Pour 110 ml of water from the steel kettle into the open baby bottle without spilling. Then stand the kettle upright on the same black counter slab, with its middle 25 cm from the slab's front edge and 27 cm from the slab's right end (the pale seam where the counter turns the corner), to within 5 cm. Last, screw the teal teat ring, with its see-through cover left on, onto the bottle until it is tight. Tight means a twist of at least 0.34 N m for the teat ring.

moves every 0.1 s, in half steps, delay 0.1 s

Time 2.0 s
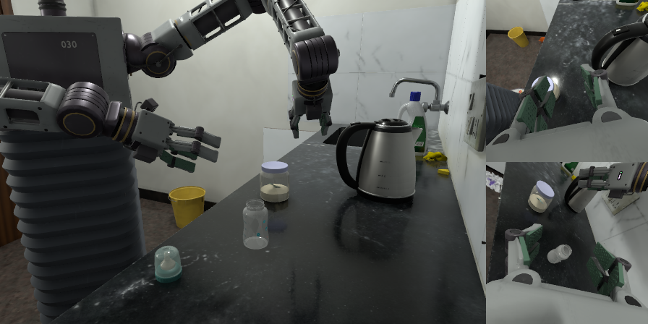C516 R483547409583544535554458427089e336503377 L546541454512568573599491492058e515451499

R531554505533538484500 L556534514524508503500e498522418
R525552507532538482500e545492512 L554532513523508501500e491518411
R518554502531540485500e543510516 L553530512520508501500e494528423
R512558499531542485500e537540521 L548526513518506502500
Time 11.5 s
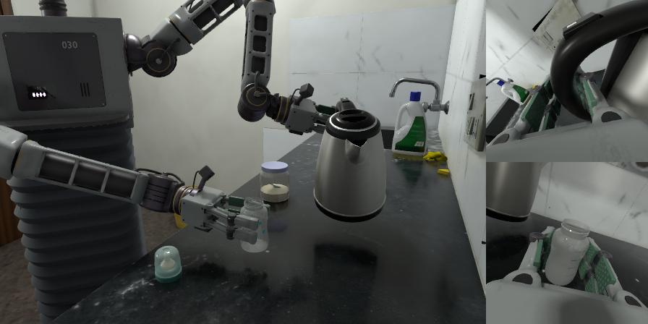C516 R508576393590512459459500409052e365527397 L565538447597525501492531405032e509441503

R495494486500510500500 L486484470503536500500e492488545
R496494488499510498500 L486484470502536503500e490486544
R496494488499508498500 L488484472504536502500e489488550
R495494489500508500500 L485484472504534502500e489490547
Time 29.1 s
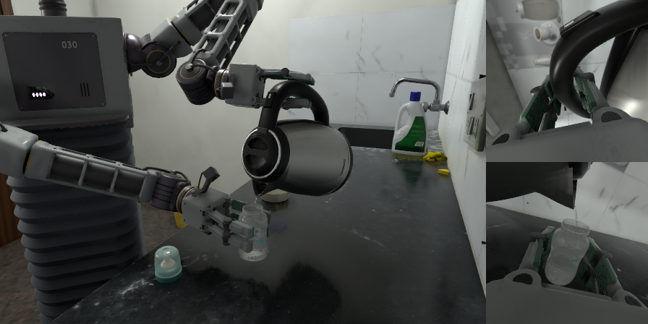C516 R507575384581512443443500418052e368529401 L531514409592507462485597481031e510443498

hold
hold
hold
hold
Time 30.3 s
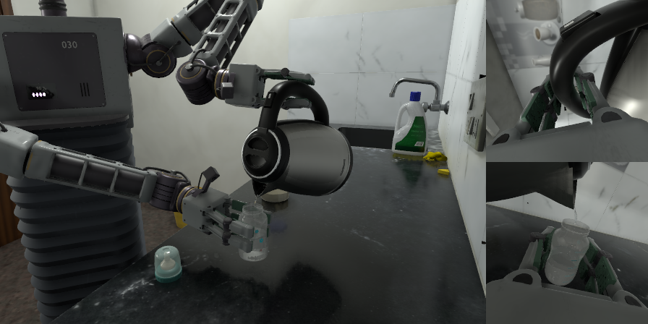C516 R507575384581512443443500418052e368529401 L531514409592507462485597481031e510443498

hold
hold
hold
hold
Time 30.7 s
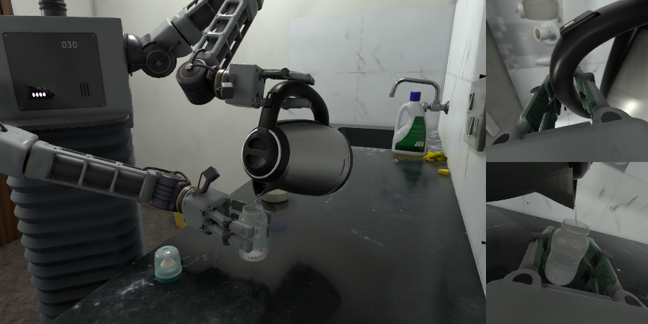C516 R507575384581512443443500418052e368529401 L531514409592507462485597481031e510443498

hold
hold
hold
hold
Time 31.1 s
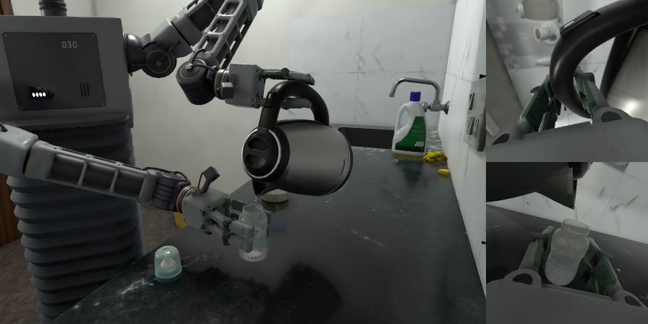C516 R507575384581512443443500418052e368529401 L531514409592507462485597481031e510443498

hold
hold
hold
hold
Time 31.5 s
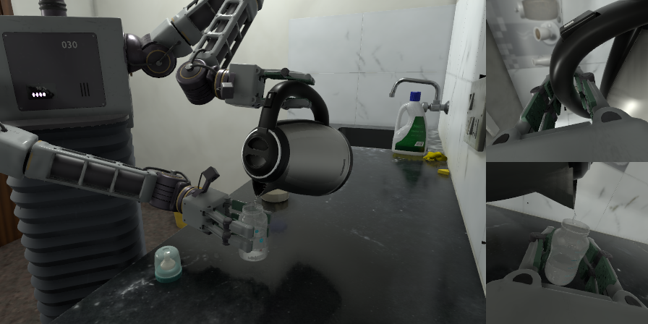C516 R507575384581512443443500418052e368529401 L531514409592507462485597481031e510443498

hold
hold
L496490501
L496490501502500496500
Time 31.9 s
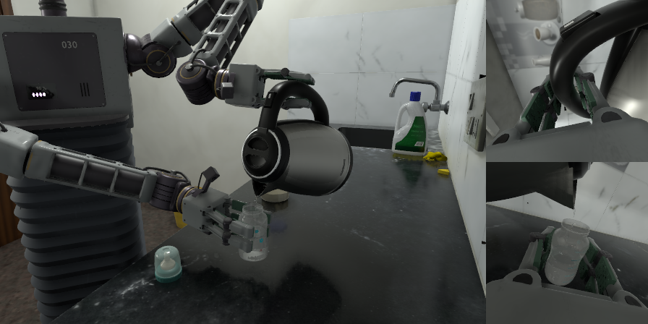C516 R507575384581512443443500418052e368529401 L531514409592507462485597481031e510443498

hold
hold
hold
hold
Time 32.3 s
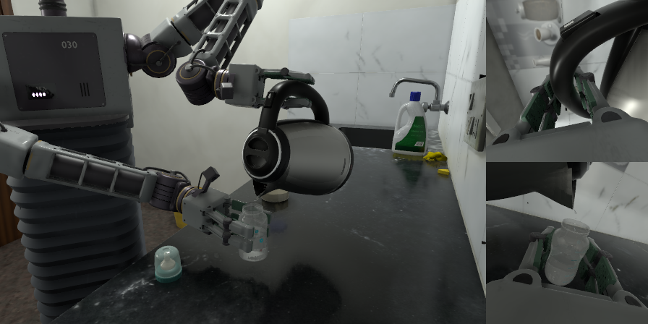C516 R507575384581512443443500418052e368529401 L531514408592506462486597481031e510443497

L498494504500500500500
L499496506
L500496507498500501500
L501498509497500502500
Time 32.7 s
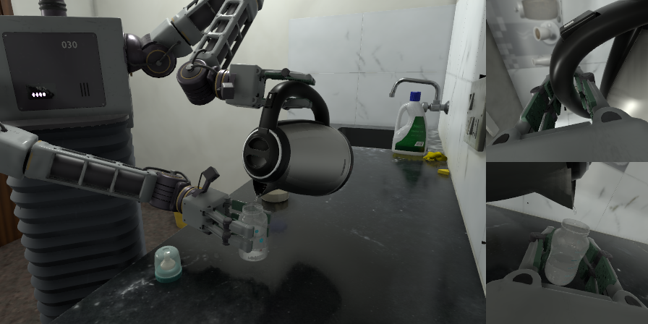C516 R507575384581512443443500418052e368529401 L532515409592507462485597481031e510443498

L505502511496500505500
L508504514495500506500
L508504514493500507500
L508506514495500506500
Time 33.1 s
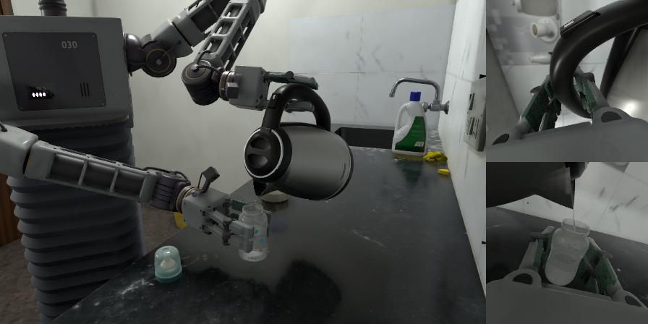C516 R507575384581512443443500418052e368529401 L534516411592510461480595476031e511444502

L508506514495500506500
L506506513495500506500
L505502511495500506500
L503500510495498503500
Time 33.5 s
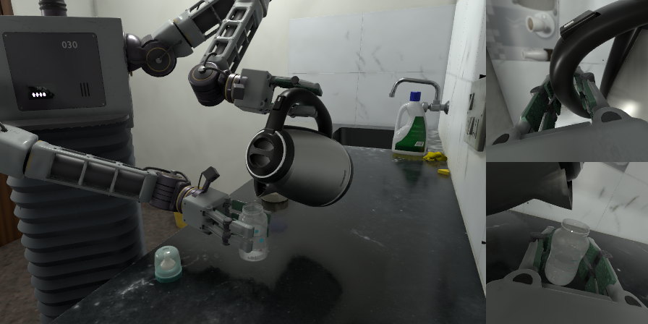C516 R507575384581512443443500418052e368529401 L536519413591513460475592472031e512446506

L501498509497498502500
L499498506
L498494504498500501500
L497494502
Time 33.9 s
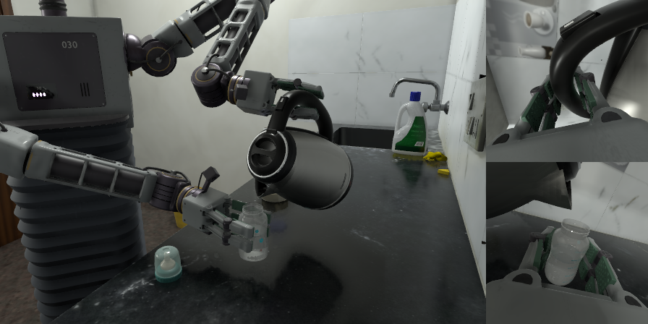C516 R507575384581512443443500418052e368529401 L537521414591514461473591470031e513447508

hold
hold
hold
hold
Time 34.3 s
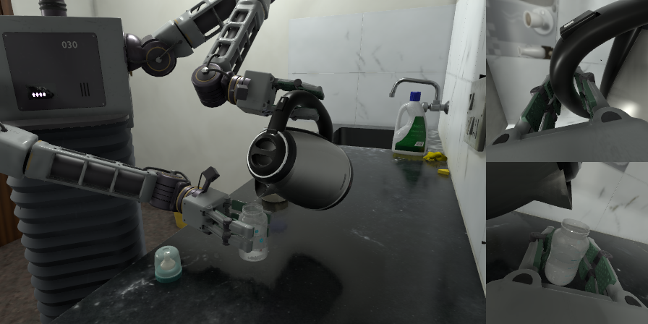C516 R507575384581512443443500418052e368529401 L537521414591514461473591469031e513447508

hold
hold
hold
hold
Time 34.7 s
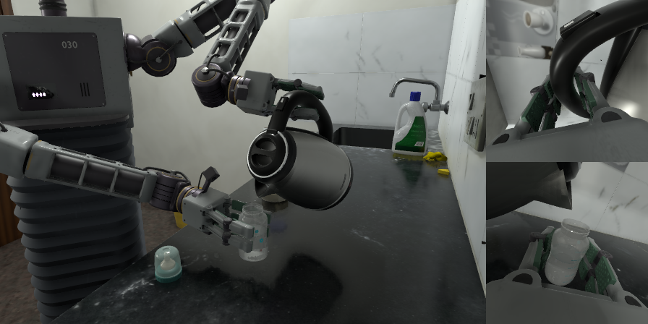C516 R507575384581512443443500418052e368529401 L537521414591514461473591469031e513447508

hold
hold
hold
L499492506498500501500
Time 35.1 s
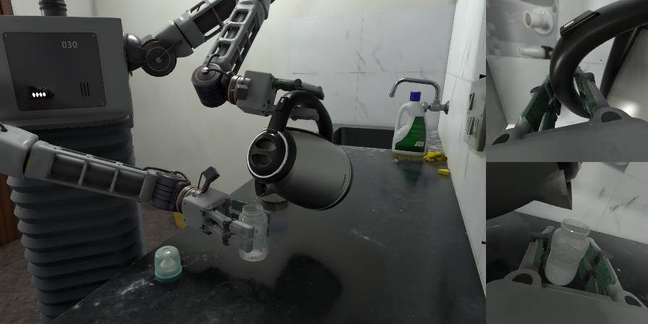C516 R507575384581512443443500418052e368529401 L537521414591514461473591469031e513447508

L503494508497500502500
L510494510493502505500
R496496505 L516494516491502509500
R497496510499498498500 L522496521488500514500
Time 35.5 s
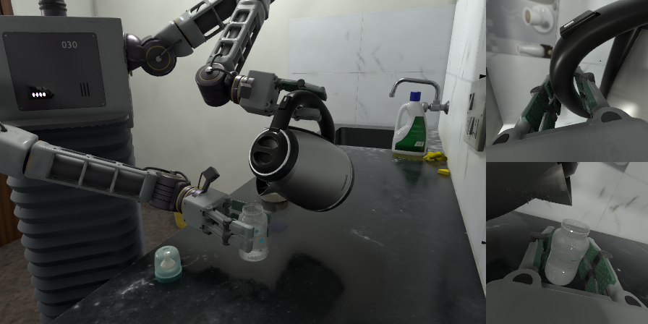C516 R507575384581512443443500418052e368529401 L539521415590516459469589466031e513447510

R498496514 L527496525484498516500
R498496514500498500500 L532494528480500517500
R497496517500496500500 L535494532478500521500
R497496520500496500500 L534492535477500523500
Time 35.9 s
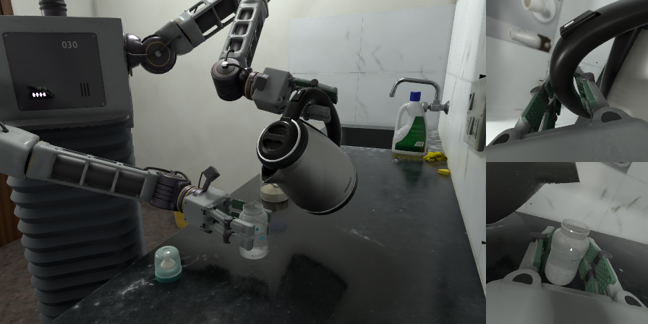C516 R507576387582512445444500417052e368529401 L546522420587521456458579455031e510445520

R497498524502494499500 L533492536476498525500
R499498530502494499500 L533490536476498525500
R498498531500494500500 L529490531476498525500
R498498536497494500500 L523488525474498526500
